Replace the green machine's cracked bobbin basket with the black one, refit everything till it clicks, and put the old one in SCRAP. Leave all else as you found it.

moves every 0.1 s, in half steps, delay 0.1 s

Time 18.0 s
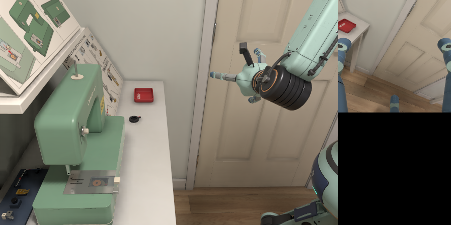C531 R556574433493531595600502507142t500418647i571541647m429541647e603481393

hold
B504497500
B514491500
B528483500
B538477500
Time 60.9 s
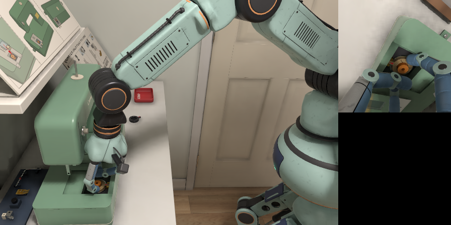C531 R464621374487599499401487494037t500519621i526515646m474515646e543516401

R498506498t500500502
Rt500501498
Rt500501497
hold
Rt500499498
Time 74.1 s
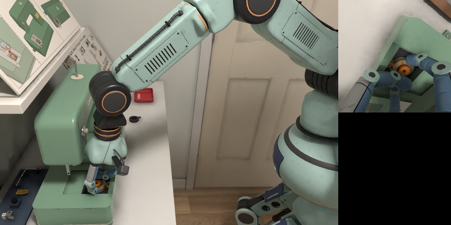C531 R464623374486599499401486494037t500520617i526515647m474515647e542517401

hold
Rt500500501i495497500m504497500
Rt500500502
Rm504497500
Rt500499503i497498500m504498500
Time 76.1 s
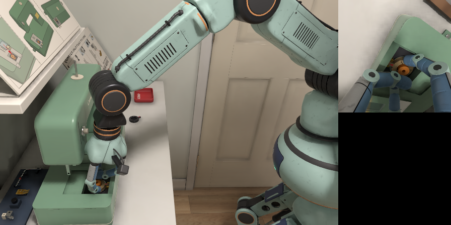C531 R464623374486599499401486494031t500519621i522512648m478512648e542516401

R500496500
R500496500
R500496500
R500496500
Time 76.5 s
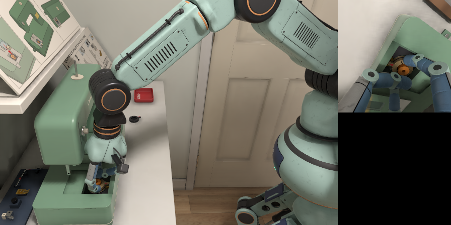C531 R464622374486599499401486494031t500519621i522512648m478512648e543516401

hold
hold
hold
R500496500
R500494500
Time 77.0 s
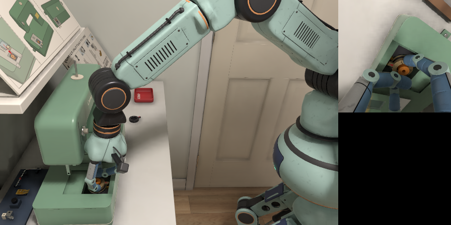C531 R464621374486599499401486494031t500519621i522512648m478512648e543516401

R500490500
R500486500
R500484498
R500484498
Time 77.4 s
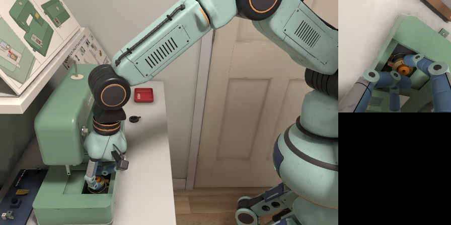C531 R464619374486599499401486494031t500519621i522512648m478512648e544514402

R500488500
R500492500
hold
hold
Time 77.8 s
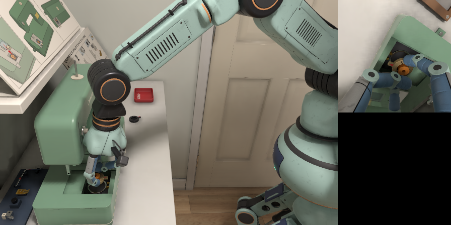C531 R464616374486599499401486494031t500519621i522512648m478512648e544513402

hold
hold
R502498502
R507498503
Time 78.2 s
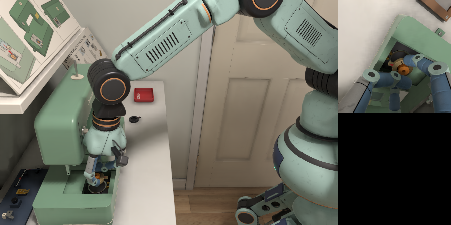C531 R464616374486599499401486494031t500519621i522512648m478512648e544513402

R515498503
R525498506
R535494512
R545490522
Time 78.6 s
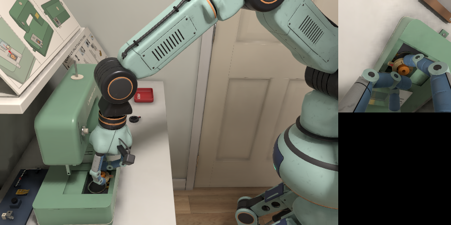C531 R469615376486599499401486494031t500519621i522512648m478512648e547509403

R550492538
R550494554
R549494570
R546496585
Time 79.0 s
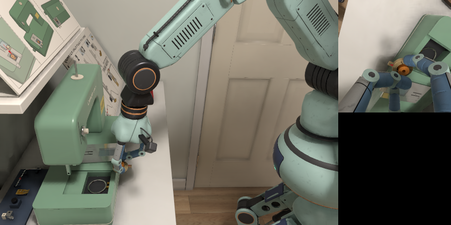C531 R480614387486599499401486494031t500519621i522512648m478512648e554499410

R542502598
R537506603
R531510606
R525516605
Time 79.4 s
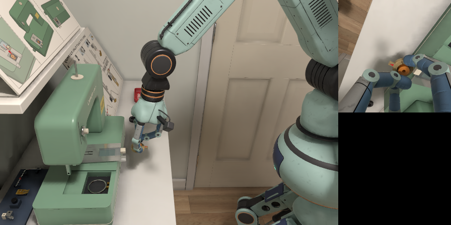C531 R489615410486599499401486494031t500519621i522512648m478513648e560493420

R515522603
R507526604500502500500
R500530604
R496532600
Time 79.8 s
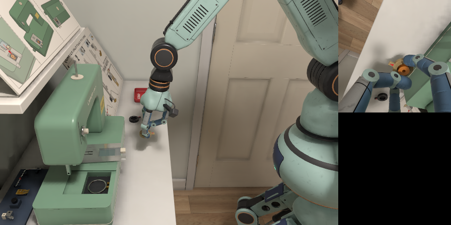C531 R491621433486599499401486494031t500519621i522512648m478513648e558495430

R494534592
R495536584
R496534566
R497534549
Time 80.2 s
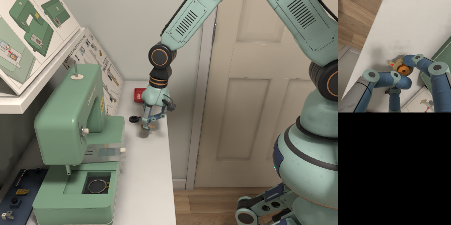C531 R490629451486599499401486494031t500519621i522512648m478513648e554501439

R499530527
R498526513
R499520504500500500500
R500514502
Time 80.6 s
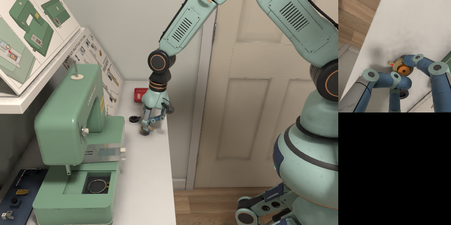C531 R490634455487599499401486494031t500519621i522512648m478513648e551505441

R502508500
hold
R500502498
hold
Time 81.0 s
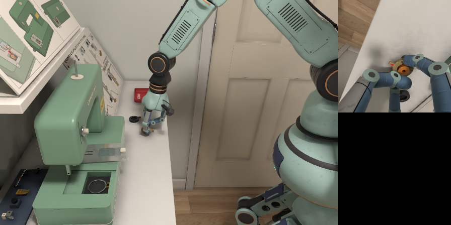C531 R490636455486599499401486494031t500519621i522512648m478513648e550505441

R500500500
hold
Rt500500501i504503500m496503500
hold
Rt500501499i504502500m496502500
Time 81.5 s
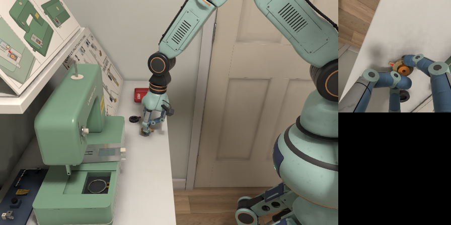C531 R490636455486599499401486494032t500519621i523513647m478514647e550505441

Ri503501500m496501500
Rm499500499
Ri500500499
hold
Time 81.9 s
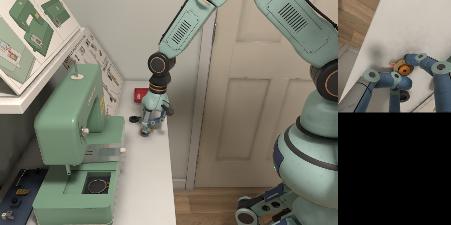C531 R490636455486599499401486494038t500520620i526515647m474515647e550505441

Rt500499500
Rt500498500
hold
Rt500500499
Rt500501498
Rt500501498
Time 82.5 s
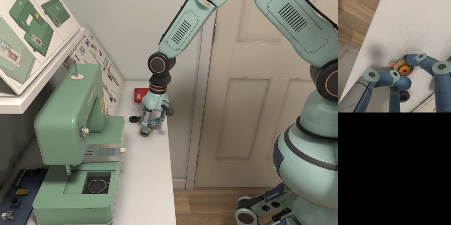C531 R490636455486599499401486494036t500519619i526515647m474515647e550505441

R500498500t500487513i495497500m505497500
R500492500t500451528i501501500m499501500
R498484500500500498500t500455525
R492480499501500494500m497502500
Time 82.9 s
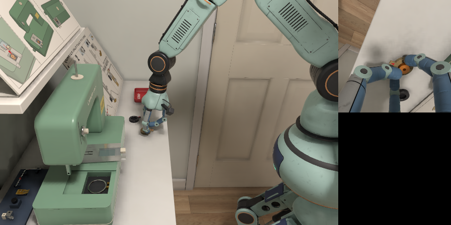C531 R490634455487599499401487494035t500483644i525514647m475515647e551504441

R486480499500500490500t500488502
R482486499502500487500
R482490501501500486500
R484494501502500487500t500498501
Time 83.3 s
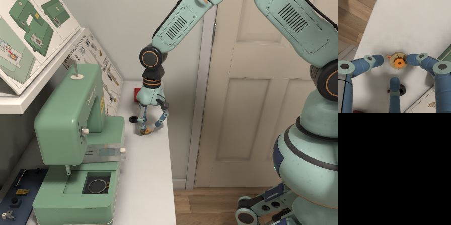C531 R487630455496600500400496494045t500471646i527515647m473516647e549506440

R490496500501500492500t500498501
R496500499
hold
hold
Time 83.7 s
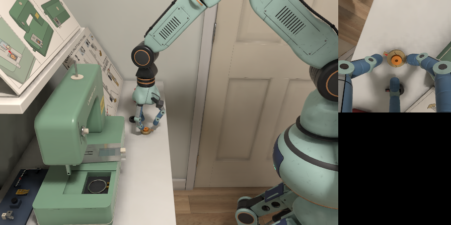C531 R485630455500600500400500494046t500469647i527515647m473516647e547508440

hold
Rt500511500i491495500m509494500
R500502500t500509497i488493496m512493496
R498506498t500504500i497498500m503498500
R498508498t500503500i497498500m503498500
R498508498t500512496i486492493m515492493
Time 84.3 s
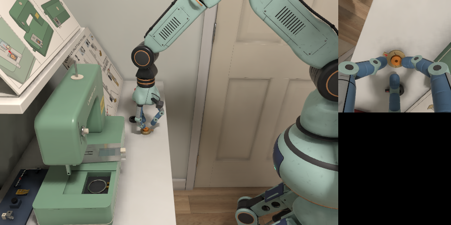C531 R485631455500600500400500494029t500477646i519511645m481511645e547509440

R498510500t500503501i498499501m502499501
R498510500t500509497i488493495m512493495
R498510500t500517491i480488487m520488487
R498510500t500497502i505503503m495503503
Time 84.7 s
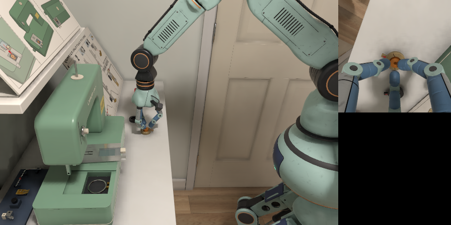C531 R485633455500600500400500494009t500486644i510506643m490506643e546510440

R498510500m489507506
R500506500
R500504500
hold
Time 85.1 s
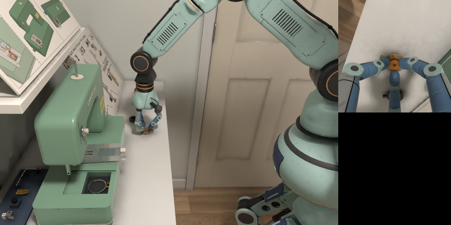C531 R485635455500600500400500494021t500481647i516509647m484509646e545511440

Rt500499500
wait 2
Rt500506500i495497500m505497500
hold
Rt500506500i495497500
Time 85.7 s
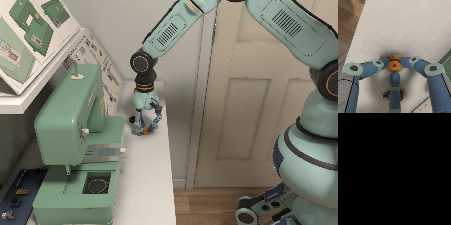C531 R484635455500600500400500494017t500484647i515508647m486508647e545511440

Rt500504500m505497500
Rt500504498i495497497m505497497
Rt500506496i491495495m508495495
hold
Rt500505498m506496497
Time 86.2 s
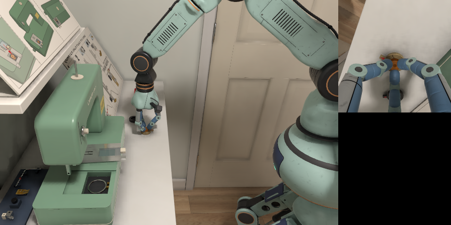C531 R484634455500600500400500494007t500489645i510505645m490505645e545511440

Rt500504499i494497497m506497497
Rt500505498i492496496m507496496
Rt500505498m508496496
Rt500506497i491495495m509495495
R500502500
R500498500
R500492500
R498484502500498500500
R495480507500494500500
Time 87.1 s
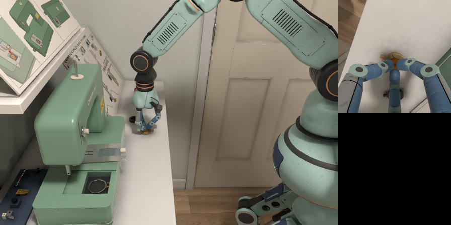C531 R485633455500600500400500494006t500490645i510506645m490506645e546510440

R487480519500486500500
R479484530500476500500
R473490541500468500500
R467496553500460500500
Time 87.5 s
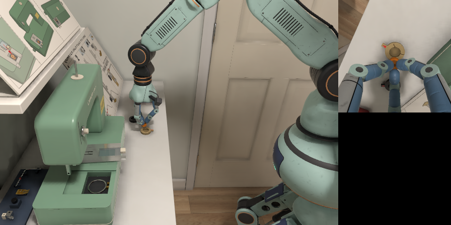C531 R481629460500600500402500480006t500490645i510506645m490506645e545512443

R465500553500460500500
R468500546500464500500
R474500537500470500500
R484500525500480502500
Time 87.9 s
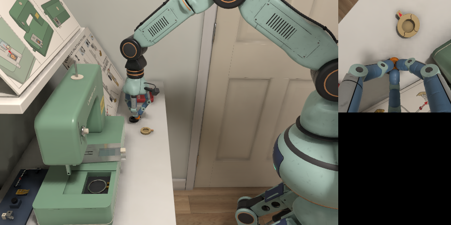C531 R474629471501600500412501453006t500490645i510506645m490506645e542519448

R490500514500490502500
hold
hold
hold
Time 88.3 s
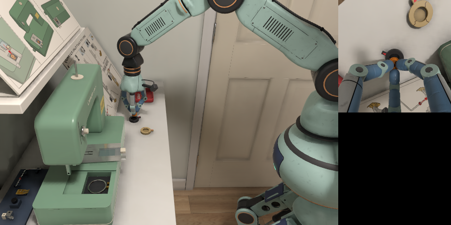C531 R472629474500600500415500447006t500490645i510506645m490506645e542520449

hold
R500504500500498500500
R498508502500496500500
R496514503500496500500
R496516503500496500500
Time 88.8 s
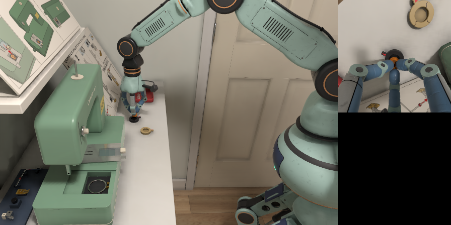C531 R472630474500600500416500445006t500490645i510506645m490506645e541521449

R498514500
R500512500
R500512500
R500510500
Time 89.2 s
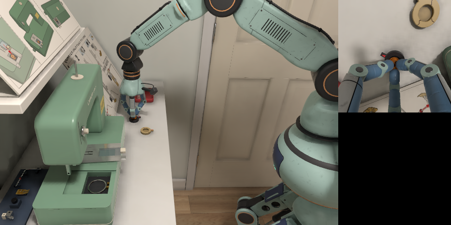C531 R472633474500600500417500444006t500490645i510506645m490506645e540523449

R500506500
hold
R500502500
hold
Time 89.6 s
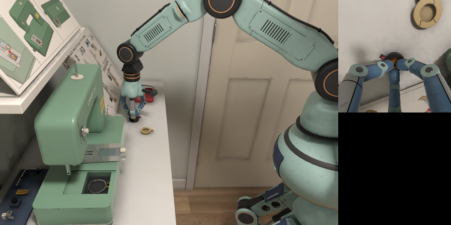C531 R472634474500600500417500444006t500490645i510506645m490506645e540524449

hold
Rt500504498i492496496m507496496
Rt500499499i498499498m502499498
Rt500493501i505503501m495503501
Rt500491501i507504501m493504501
Rt500490502i508505502m492505502
Ri504503501m495503501
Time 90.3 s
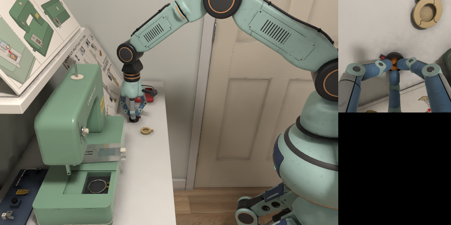C531 R472634474500600500417500444018t500483646i515508646m486508646e540524449

Rt500498501
Rt500501500
R500498500
R500496500
R500494500
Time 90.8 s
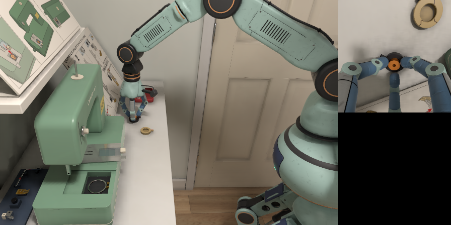C531 R472634474500600500417500444024t500480646i517510647m482510647e540523449

R500490500
R500490500
hold
hold
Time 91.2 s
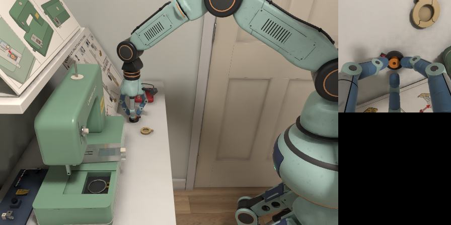C531 R472632474500600500417500444024t500480646i517510647m482510647e540522449

hold
R500498500498500500500t500490500i509505500m492505500
R502494502496500503500
R509494506497500507500
R514494510496500509500
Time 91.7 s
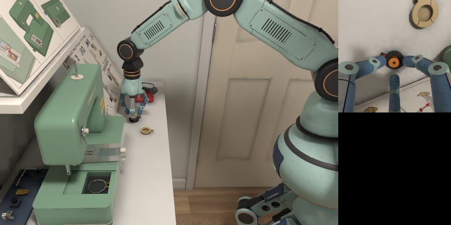C531 R472632475498600499417498444040t500472646i524514647m476514647e542521450

R516496511492500510500
R516498509492500510500
R512500508494500509500
R507500507497500507500
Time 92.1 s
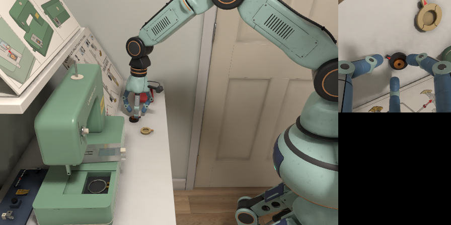C531 R475631477491599494418489444044t500470646i526515647m474515647e545517453

R505500503498500502500
hold
hold
Rt500509500
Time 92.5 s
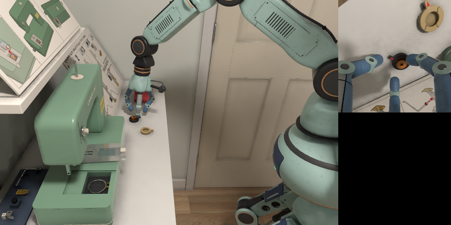C531 R476631477489599493418487444044t500470646i526515647m474515647e546516453

Rt500521498
Rt500530488
Rt500530484
Rt500528481
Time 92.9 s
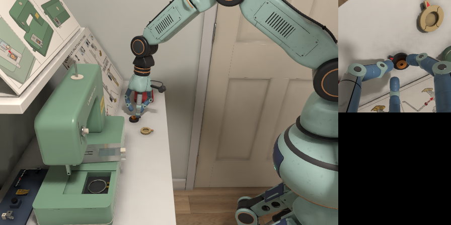C531 R476631477489599493418487444024t500500637i526515647m474515647e546516453

Rt500519486
hold
hold
Rt500501499
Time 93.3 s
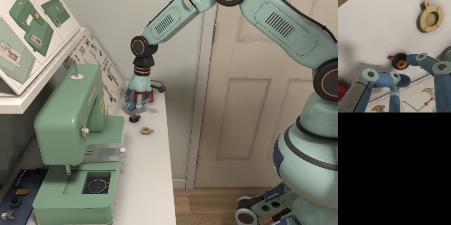C531 R476631477489599493418487444036t500519623i526515647m474515647e546516453

Rt500501498
Rt500501495
hold
Rt500498501
R500504500t500498500
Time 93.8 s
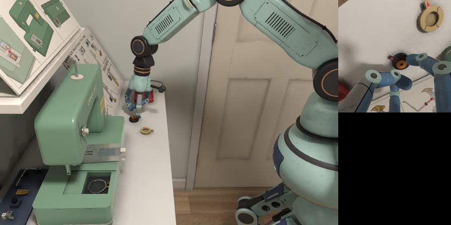C531 R476631477489599493418487444037t500520619i526515647m474515647e546516453

R500510500t500499500
R500514500
R500518500t500501498
R500518500t500501498
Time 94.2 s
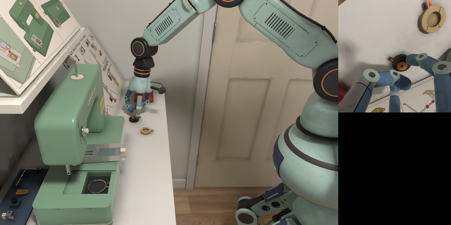C531 R476633477489599493418487444036t500518619i526515647m474515647e545518453

R500516500t500501498
R500510500t500501498
R502506500
hold
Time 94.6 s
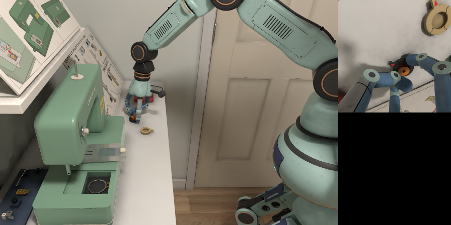C531 R476636477489599493418487444037t500520616i526515647m474515647e544519454

hold
Rt500500501
Rt500500502
Rt500500502i497498501m503498501
Rt500500503
Ri497498501m503498501
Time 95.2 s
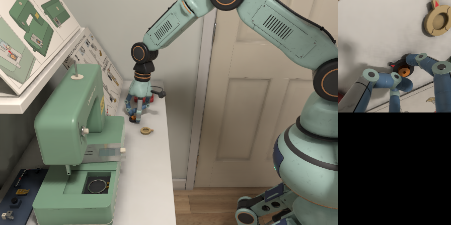C531 R476636477489599493418487444035t500520618i525514648m476514647e544519454

Rt500499503i496498500m504498500
Rt500499503i496498500m504498500
Ri496498501m504498501
Rt500500499
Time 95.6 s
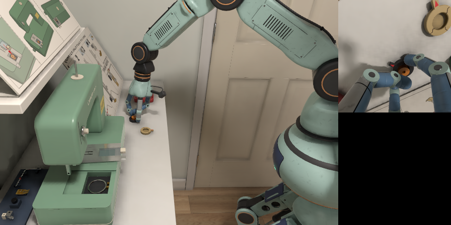C531 R476636477489599493418487444032t500519622i523513649m477513649e544519454

Ri495498500m505498500
Ri494499499
Rm505499499
hold
hold
